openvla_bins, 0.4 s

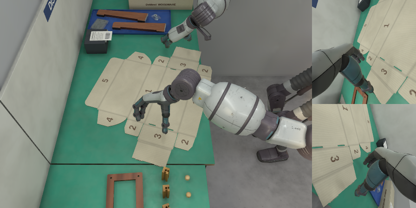R 111 -325 1376, 4 9 99, -97 24 1, 96, tips 21 -6 153, 30 111 154, 6 109 154. L -18 69 1036, -17 85 50, 79 41 -45, 99, tips 21 8 153, 30 -113 155, 6 -111 154. Base. Camera 1790, 0 -59 -80

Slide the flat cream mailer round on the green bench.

128 128 128 128 128 128 153 128 138 128 128 121 128 128 122 128 93 180 127 109 144 151 155 128 118 128 128 133 128 128 134 127 128 128 128
